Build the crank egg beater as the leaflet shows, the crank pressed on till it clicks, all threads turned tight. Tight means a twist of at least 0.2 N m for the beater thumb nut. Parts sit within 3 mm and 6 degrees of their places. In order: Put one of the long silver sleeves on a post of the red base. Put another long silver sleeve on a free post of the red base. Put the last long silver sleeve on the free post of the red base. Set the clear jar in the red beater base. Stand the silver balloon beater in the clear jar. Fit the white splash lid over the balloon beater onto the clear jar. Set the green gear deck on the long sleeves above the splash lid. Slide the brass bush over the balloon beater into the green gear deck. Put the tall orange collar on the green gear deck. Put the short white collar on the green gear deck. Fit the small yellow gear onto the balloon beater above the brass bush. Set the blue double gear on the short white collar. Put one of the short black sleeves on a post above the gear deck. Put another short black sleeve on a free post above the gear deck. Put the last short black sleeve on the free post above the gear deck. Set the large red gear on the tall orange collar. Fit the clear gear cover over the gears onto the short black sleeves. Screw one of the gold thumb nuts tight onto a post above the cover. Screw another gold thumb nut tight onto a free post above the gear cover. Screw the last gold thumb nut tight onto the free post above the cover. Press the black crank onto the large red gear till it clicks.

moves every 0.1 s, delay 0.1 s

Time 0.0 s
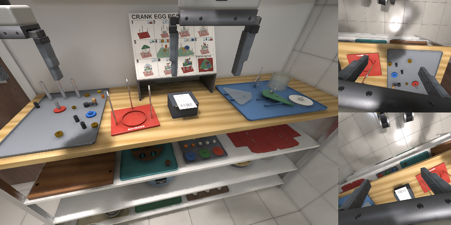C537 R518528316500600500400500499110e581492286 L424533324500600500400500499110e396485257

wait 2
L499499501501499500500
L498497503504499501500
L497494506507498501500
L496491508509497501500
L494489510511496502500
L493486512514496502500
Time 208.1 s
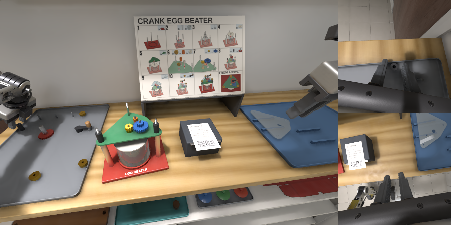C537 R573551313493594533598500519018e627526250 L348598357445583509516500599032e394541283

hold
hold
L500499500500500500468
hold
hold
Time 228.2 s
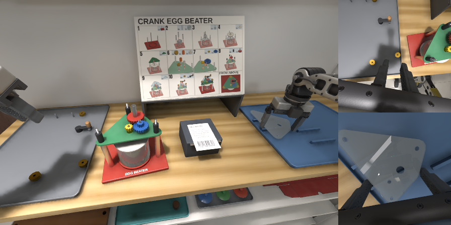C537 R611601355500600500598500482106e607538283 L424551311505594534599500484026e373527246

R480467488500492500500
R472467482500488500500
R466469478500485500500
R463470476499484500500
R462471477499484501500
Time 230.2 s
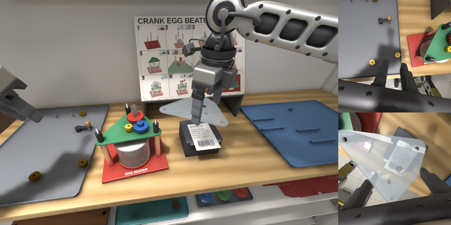C537 R523558325500600499560500580106e587517295 L424551311505594534599500484026e373527247

R449492491500484501500
R449492491500484500500
R449492491501484500500
R449492491501484501500
R449492491500484501500
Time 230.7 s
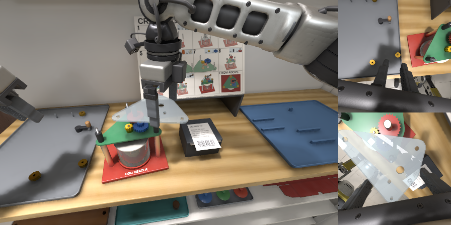C537 R495554320501600499533500594106e563513301 L424551311505594534599500484026e373527247

R452494492500485501500
R457497493501486501500
R472504495501491500500
R486510497500496500500
R495508500
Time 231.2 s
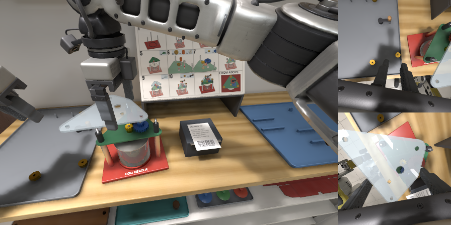C537 R472552316501600500508500600106e541512300 L424551311505594534599500484026e373527247

R499503500
hold
hold
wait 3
R501500501
hold
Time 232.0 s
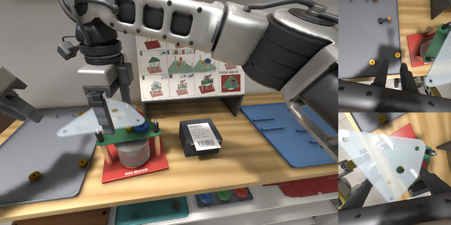C537 R471554316500600499507500600106e540513300 L424551311505594534599500484026e373527247

hold
hold
R506500508500499500500
R512501516
R516502523
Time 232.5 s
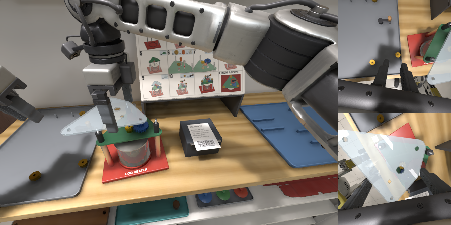C537 R473554319500600500507500600106e541513300 L424551311505594534599500484026e373527247

R517502525500499500500
R513504520
R508507512
R503508505
R500508501
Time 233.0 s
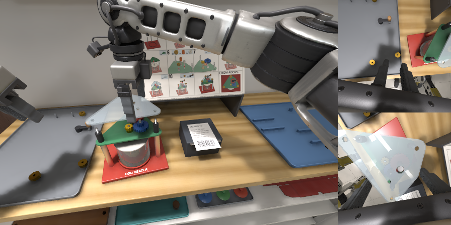C537 R479557328500600499506501600106e545515301 L424551311505594534599500484026e373527247

R499508499
R500509500
R500508500
R500508500
R500507500
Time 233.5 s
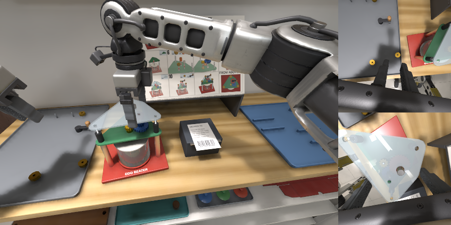C537 R479561328500600499506501600106e545517302 L424551311505594534599500484026e373527247

R500506500
R500504500
hold
hold
hold
R500502500
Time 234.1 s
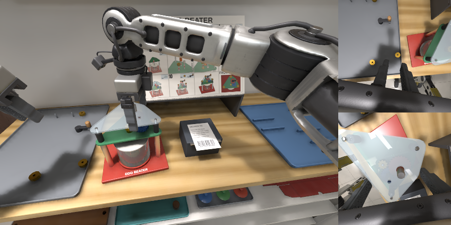C537 R479564328500600500506500600106e546519302 L424551311505594534599500484026e373527247

R500505499
R500507499
R500507500
R500504500500499500500
hold
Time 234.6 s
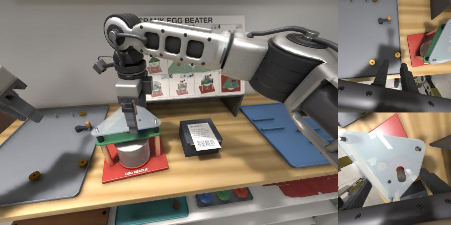C537 R479566328500600499506501600106e546520303 L424551311505594534599500484026e373527247

hold
R500500499500500500510 L495508498498500500517
R500499499 L489517497495499501500
R500491500 L482526496492498501500
R500481501 L478533495491497501500
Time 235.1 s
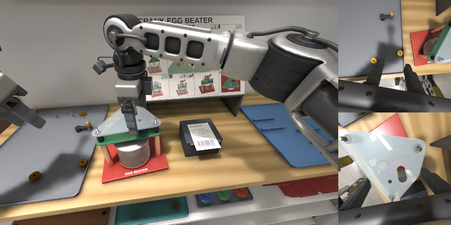C537 R479566328500600500506500600110e546520303 L421556310504596529599500485043e372528245

R500470500 L475538494490497501500
R502464499500500501500 L474540493489497502500
R512470497500505502500 L474541493488497502500
R524481496500510503500 L475541493488497501500
R534491495500514503500 L478538494490497501500
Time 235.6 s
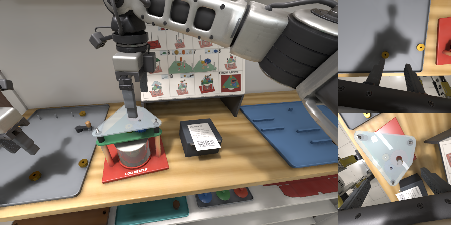C537 R483551327498600500511500599110e547513301 L408577307501600509600500491043e371532240

R539498493501516504500 L482534495493497501500
R542501493501517504500 L489526497496498501500
R543501493501517504500 L496518499
R542501493501517504500 L500509500
R542501493501517504500e547502485
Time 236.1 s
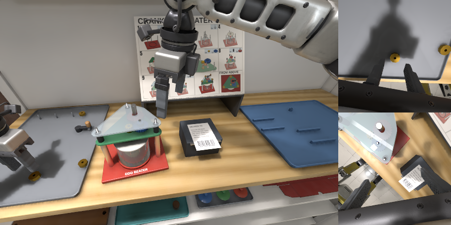C537 R504550324491600504540500592110e573514300 L401592305500600499600500494043e371534239

R542501493502517504500
R542501493502517504500
R542501493502517503500 L500500500
R542501494502517503500
R542500494503517503500
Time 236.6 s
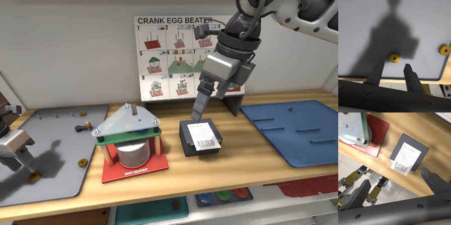C537 R529550319486598513569500572110e601517286 L401592305500600500600500494043e371534239

R543500494503517503500
R543501494503517502500
R543501494503517502500
R543501493504517502500
R543500493504517502500
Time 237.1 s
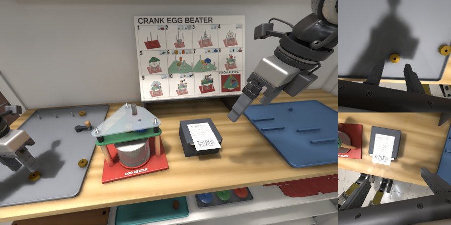C537 R553551316487596524589501546110e619522268 L401592305500600500600500494043e371534239

R543501494504517501500
R541501495503516501500
R535500495503514501500
R526500496502511500500
R514500498
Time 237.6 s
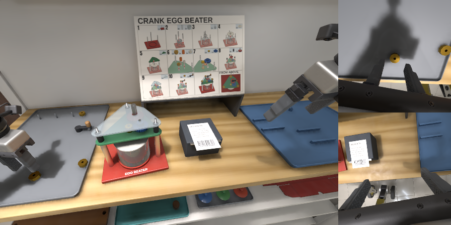C537 R571551313492594533598501522110e626526253 L401592305500600500600500494043e371534240

R505500500
R501500500500500500500
hold
L500501500
L500507500
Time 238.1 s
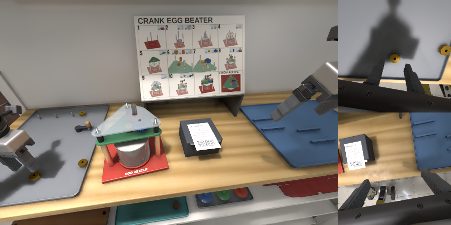C537 R574551313493594534598500519110e627527250 L401592305500600500600500494043e371534240

L500514500
L500519500e499500502
L500520500e499500502
L500518501e500500502
L500515500
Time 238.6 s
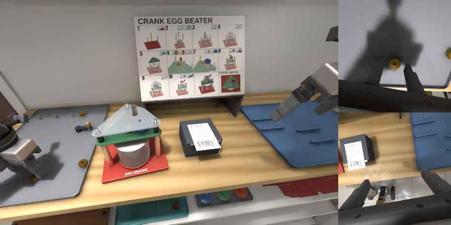C537 R574551313493594534598500519110e627527250 L401600305500600500600500494043e371535240

L500508500
hold
hold
L500500500500500500460
L500500500500500500460
L500500500500500500463
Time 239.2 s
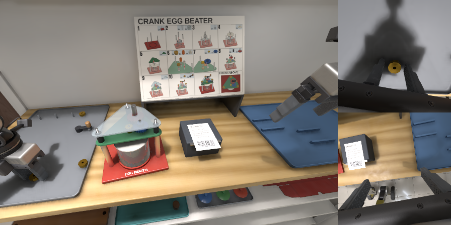C537 R574551313493594533598500519110e627527250 L401604305500600500600500494037e371536241

hold
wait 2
L501491500
L502481500
L507471499500498500500
L514464498500495500500
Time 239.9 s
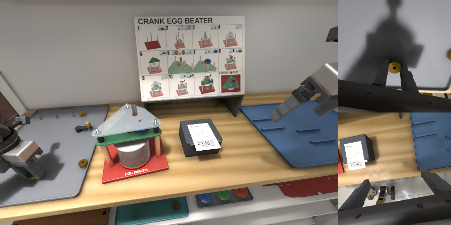C537 R574551313493594533598500519110e627527250 L402600305500600500600500494025e371535240

L521460497500492500500
L527459497500491500500
L531461501499491500500
L534465506499491499500
L537470512500490499500e512487535
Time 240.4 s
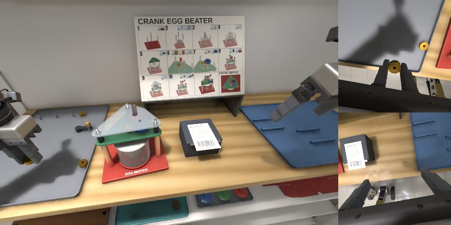C537 R574551313493594533598500519110e627527250 L415577304500600500600500509025e373531249

Re500497498 L539473517500489500500
L540477522500489500500
L540481525500489500500
L539484527500489500500
L540485528500489500500
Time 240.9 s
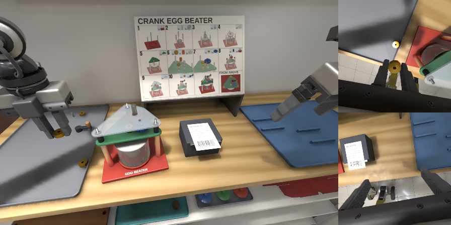C537 R574551313493594533598500519110e627526250 L434565314500600500596500527025e382525267

R500500500 L540487529500490499500
L539488529501490499500
L539488529501490500500
L539488529501490500500
L536490527501491500500
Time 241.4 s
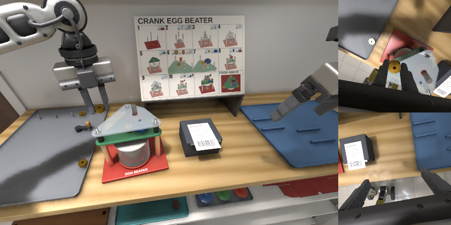C537 R574551313493594533598500519110e627526250 L456558329500600499589500546025e400519286

L531494524501492500500
L519503515500495500500
L508510507
L501509502
hold
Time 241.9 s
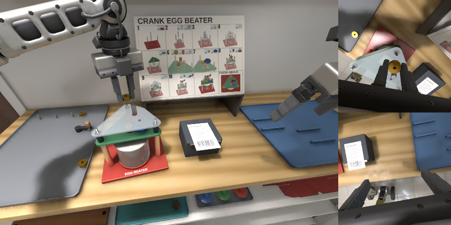C537 R574551313493594533598500519110e627526250 L469557339500600499583501556025e415517294

hold
L500500500
L499501501
L497503505
L494505509
L495507508
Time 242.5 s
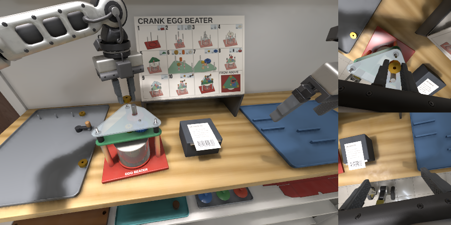C537 R574551313493594533598500519110e627526250 L469558340500600499583500556025e415518295

L497508504501500500500
L499508502
L499506501
L500506500
L500506499
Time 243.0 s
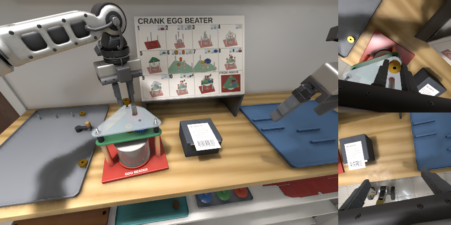C537 R574551313493594533598500519110e627526250 L467562342500600500583500556025e414520295

hold
L500502500
hold
hold
L500502500500522500500
L500502500500544500500
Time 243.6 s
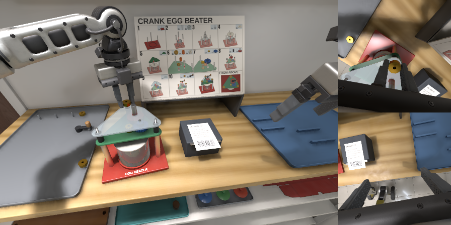C537 R574551313493594534598500519110e627526250 L467563342500600500589500545025e414520295

L500502500500553500500
L500502500500554500500
L500502500500555500500
L500502500500555500500
L500502500500554500500
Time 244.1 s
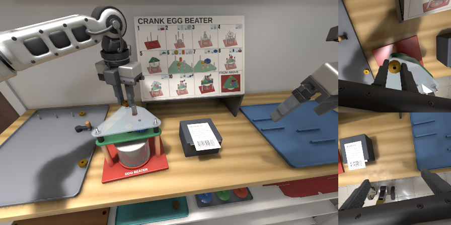C537 R574551313493594533598500519110e627526250 L467563342500600500591500459025e414522295

L500501500500554501500e501498500
L500501500500554501500
L500501500500554500500
L500501500500554500500
L500501500500554500500
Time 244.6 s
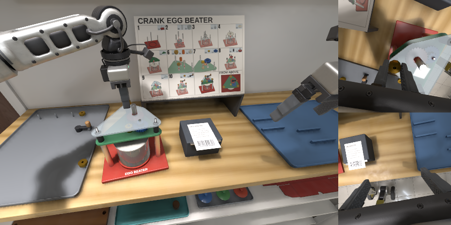C537 R574551313493594533598500519110e627526250 L467563342500600500515500401025e414522295

L500501500500554500500
L500501500500554500500
L500501500500554500500
L500501500500554500500
L500501500500553500500
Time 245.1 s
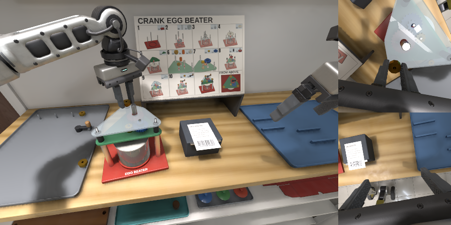C537 R574551313493594534598500519110e627526250 L467563342500600500425500434025e414523296

L500501500500553500500
L500501500500554500500
L500501500500554500500
L500501500500554500500
L500501500500550501500
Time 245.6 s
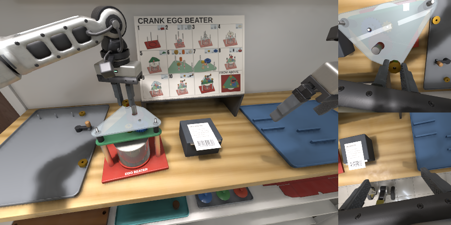C537 R574551313493594533598500519110e627526250 L467563342500600500404500527025e414525296

L500501500500531501500
L500501500500511500500
L500501500500502500500
hold
L500501500500500500510
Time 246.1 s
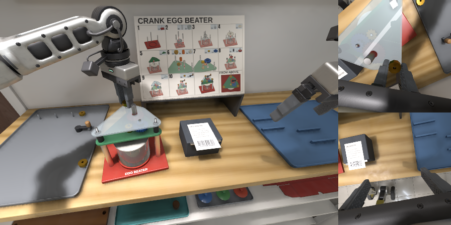C537 R574551313493594533598500519110e627526250 L467563342500600500421500561025e415525296

hold
hold
hold
L500500500500496500500
L500500500500477500500
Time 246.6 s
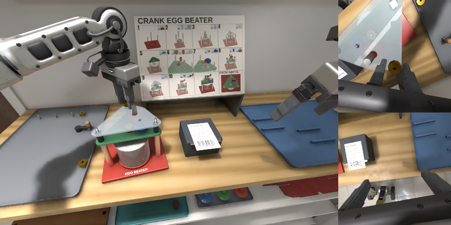C537 R574551313493594533598500519110e627526250 L467564342500600500421500561035e415525296

L500500500500457500500
L500499500500448500500e499496499
L500499500500446500500
L500500500500446500500
L500501500500446500500
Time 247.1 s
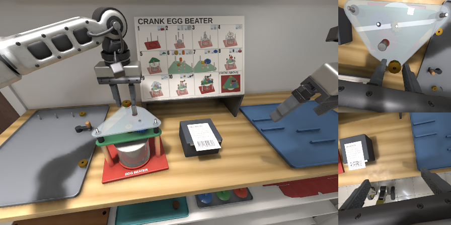C537 R574551313493594533598500519110e627526250 L467564342500600500404500474035e415525296

L500500500500446500500
L500500500500445500500
L500500500500445500500
L500500500500446500500
L500500500500446500500e500494499
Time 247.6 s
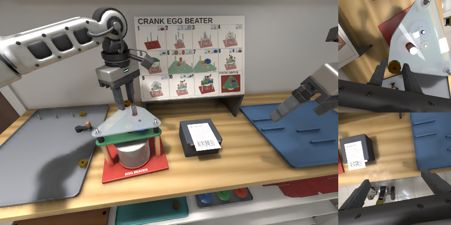C537 R574551313493594533598500519110e627526249 L467564342500600500462500407035e415524296

L500500500500446500500
L500499500501446500500
L500500500500446500500
L500500500500446500500
L500500500500446500500
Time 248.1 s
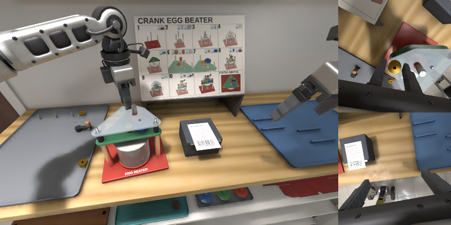C537 R574551313493594533598500519110e627526250 L467564342500600500566500425035e414522295

L500500500500446500500
L500500500500446500500
L500500500500446500500
L500500500500446500500
L500500500500446501500
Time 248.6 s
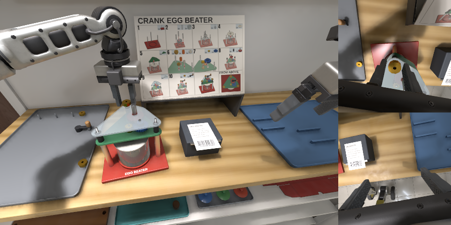C537 R574551313493594533598500519110e627526250 L467564342500600500599500515035e414521295

L500500500500446501500
L500500500500445500500
L500500500500445500500
L500500500500446500500
L500500500500446500500
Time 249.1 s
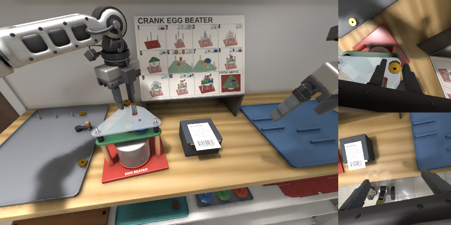C537 R574551313493594533598500519110e627526250 L467564342500600500548500588035e414520295

L500500500500446500500e500493499
L500500500500450500500
L500500500500468500500
hold
hold
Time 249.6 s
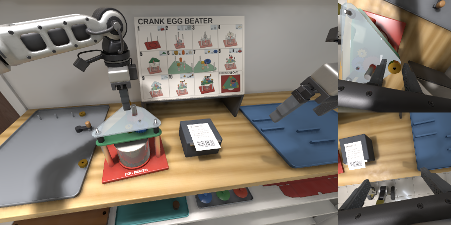C537 R574551313493594533598500519110e627526249 L467564342500600500472500596035e414518294

hold
L500500500500500500465
hold
hold
hold
L500500500500512500500
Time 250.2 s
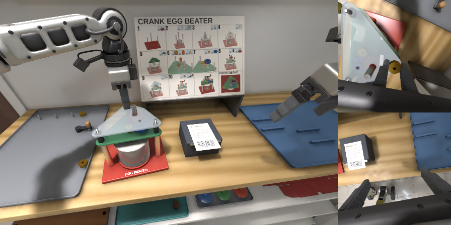C537 R574551313493594533598500519110e627526249 L467564342500600500472500596024e414518294

L500500500500534500500
L500500500500549500500
L500500500500553500500
L500500500500554500500
L500500500500555500500
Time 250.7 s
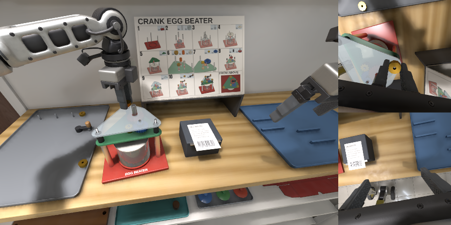C537 R574551313493594533598500519110e627526249 L467564342500600500533500594024e414519295

L500500500500555500500
L500500500500554500500
L500500500500554500500
L500500500500554500500
L500500500500554500500
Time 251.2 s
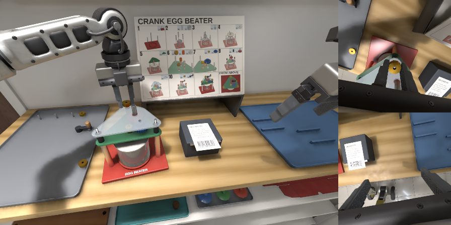C537 R574551313493594533598500519110e627526249 L467564342500600500599500512024e414522295

L500500500500555500500
L500500500500555500500
L500500500500554500500
L500500500500554500500
L500500500500555500500
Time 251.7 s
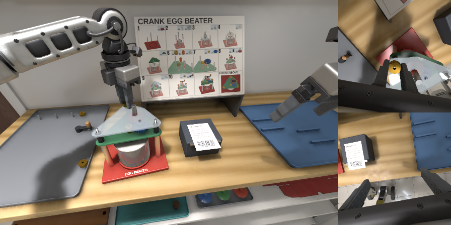C537 R574551313493594533598500519110e627526249 L467564342500600500563500422024e414523295

L500500500500555500500
L499500500500554500500
L499500500500554500500
L499500500500554500500
L500500500500554500500
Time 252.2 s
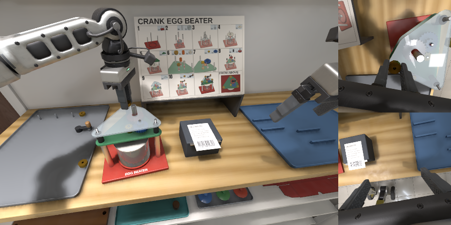C537 R574551313493594533598500519110e627526249 L467564342500600500477500403024e414524296

L500499500500554500500
L500499500500555500500e502497501
L500499500500555500500
L500499500500554500500
L500499500500554500500
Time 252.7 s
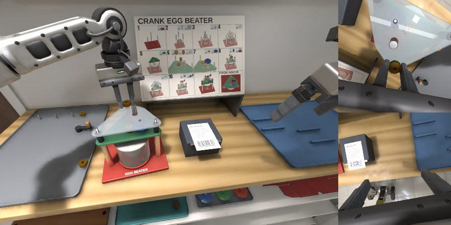C537 R574551313493594533598500519110e627526249 L467564342500600500402500478024e414524296

L500499500500554500500
L500499500500554500500
L500499500500543500500
L500499500500521500500
hold
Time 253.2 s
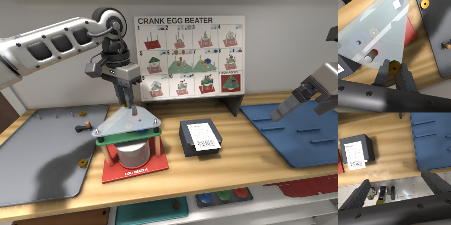C537 R574551313493594533598500519110e627526249 L467564342500600500419500558024e415525296

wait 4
L500498500
hold
hold
L500498500500500500511
hold
hold
